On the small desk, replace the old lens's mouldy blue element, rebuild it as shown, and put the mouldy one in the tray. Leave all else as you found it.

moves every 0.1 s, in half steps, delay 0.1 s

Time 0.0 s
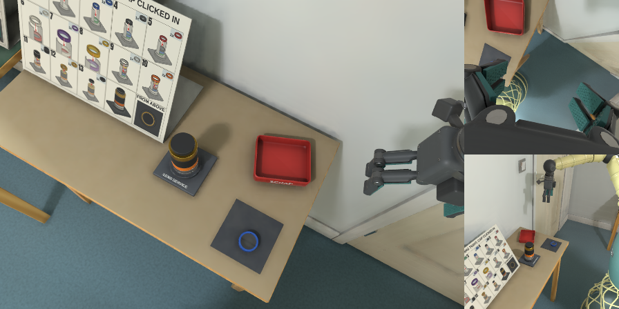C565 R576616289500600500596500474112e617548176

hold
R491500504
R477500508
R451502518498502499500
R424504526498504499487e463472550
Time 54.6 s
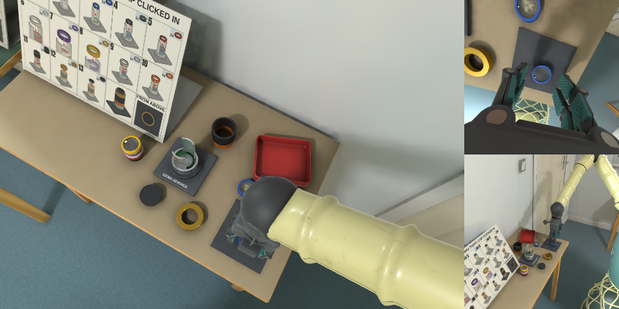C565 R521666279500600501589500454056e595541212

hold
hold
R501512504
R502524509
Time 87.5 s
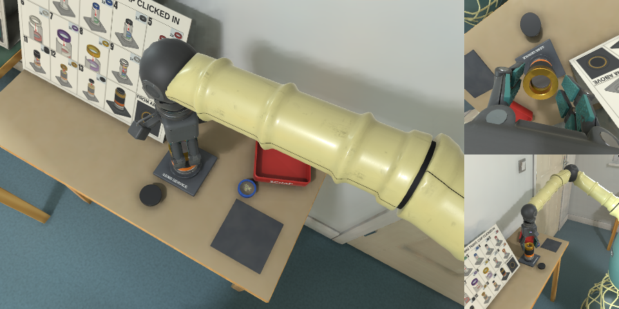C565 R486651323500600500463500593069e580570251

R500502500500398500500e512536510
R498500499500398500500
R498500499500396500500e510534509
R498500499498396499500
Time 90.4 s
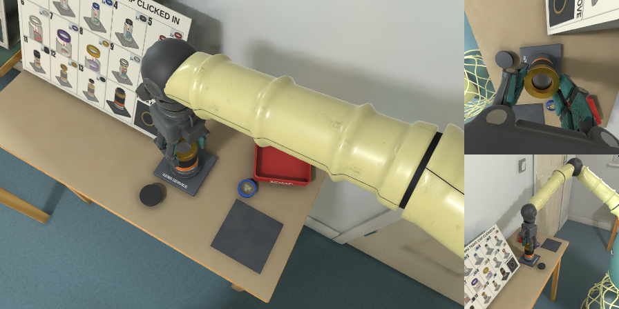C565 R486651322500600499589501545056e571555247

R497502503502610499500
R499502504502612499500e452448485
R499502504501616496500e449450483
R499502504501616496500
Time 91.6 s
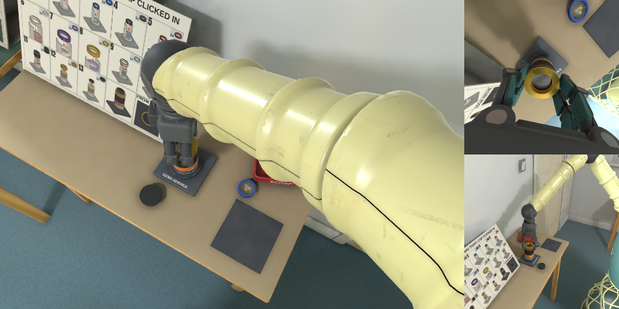C565 R486651323499600500489500401067e541529237

R498500499501476498500e519510505
R498498499500448500500
R502500501498418499500
R501502498498396499500e565544520
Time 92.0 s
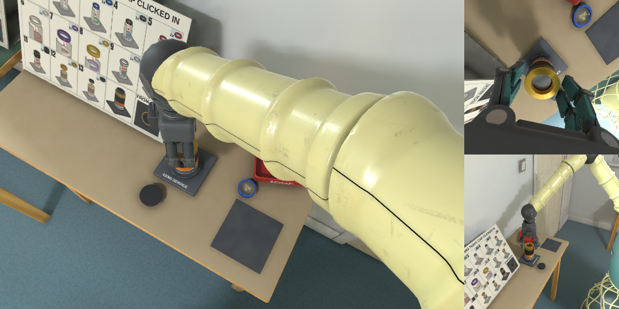C565 R486651323500600500515500401068e548533239

R498500499500388500500
R499502502499386502500e565554520
R498500499499386502500e561556519
R498500499500388500500e553554519
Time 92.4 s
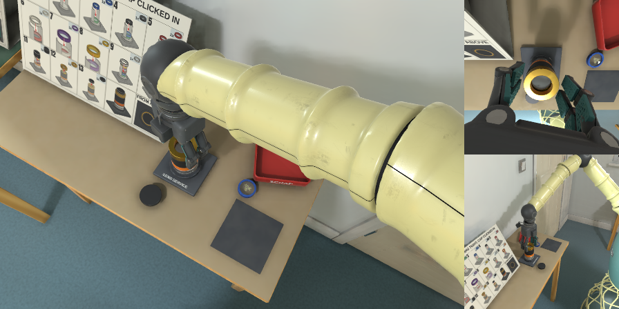C565 R486651323500600500578500437068e558541243

R498500499500388500500
R498502499500388500500e541552518
R500500500500388500500
R500500500498392499500e533548515
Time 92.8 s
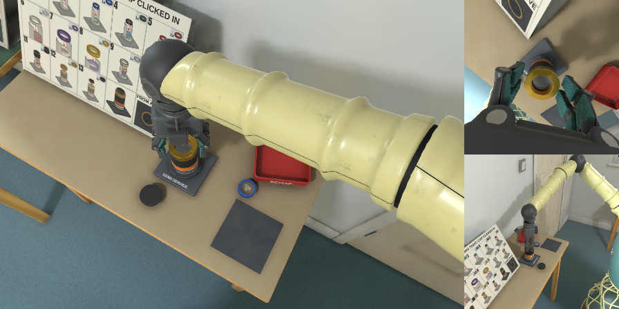C565 R486651323500600500599500517068e569553246

R498500499498392499500
R498502499500392500500e528546512
R500500500499392502500
R500500500499392502500e522542510
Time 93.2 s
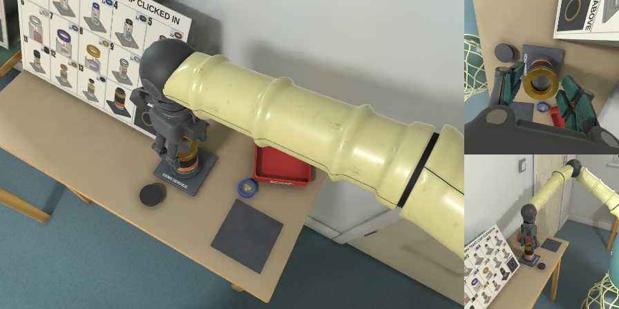C565 R486651323500600500555500584068e575562249

R498500499500392500500e520542512
R498502499500392500500
R500500500500394500500e514536510
R500500500500396500500
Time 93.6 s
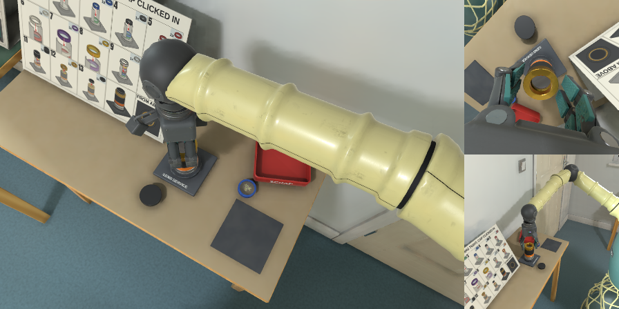C565 R486651323500600500477500597068e580571251

R500500500500398500500e512534510
R498500499500396500500
R498500499500396500500e510534509
R498500499500398500500
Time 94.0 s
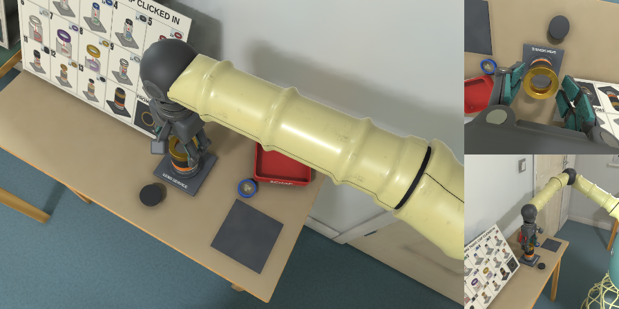C565 R486651323500600500415500552068e583578253

R500500500500404500500e509530507
R500500500500434500500
R500500500500466500477
R500500500500488500500
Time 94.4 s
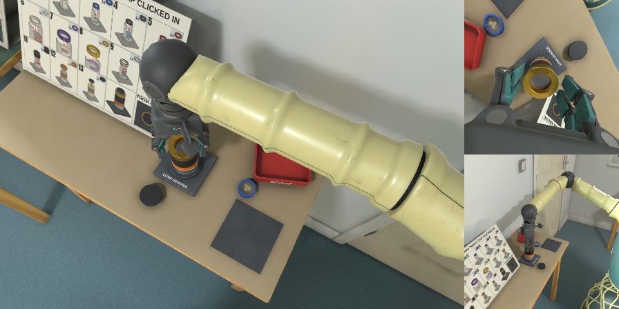C565 R486651323500600500401500488068e584584254

hold
hold
R496500499500500500500
hold
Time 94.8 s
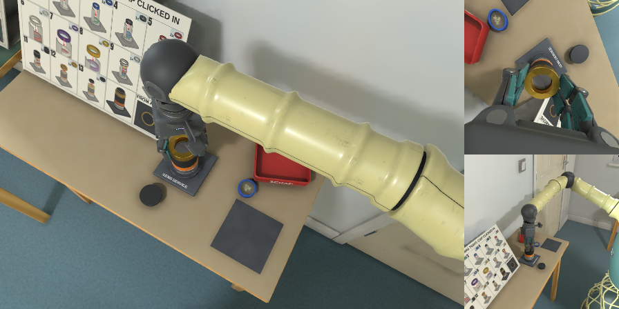C565 R486651323500600500402500483056e584584254

hold
R498500499500526500500
R498500499500554500500e494488498
R496500499500580500500
R496500499500596500500e491476495
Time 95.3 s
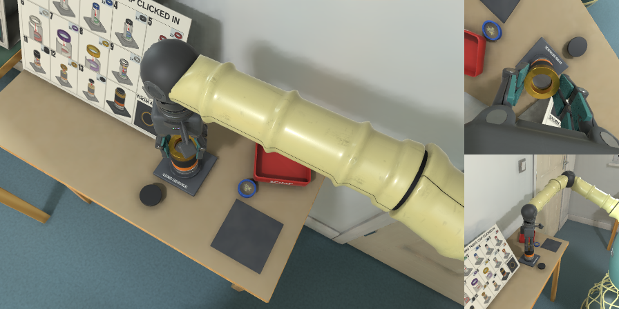C565 R486651323500600500400500509056e584583254

R496500499500602500500
R496500499500604500500e489472495
R496500499500604500500
R496500501500604500500e485468494
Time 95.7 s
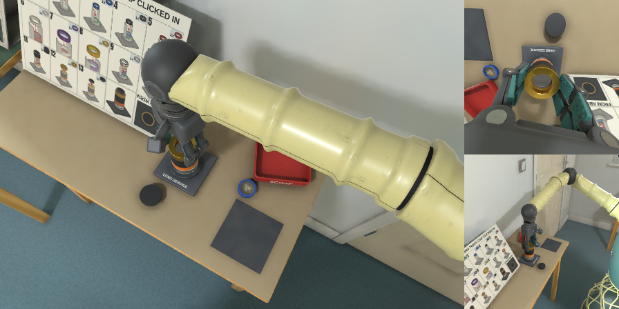C565 R487651323500600500434500575056e582577252

R496500501500606500500e485468494
R496500501500606500500
R496502501500608500500e479462492
R496502501501610498500e479464492
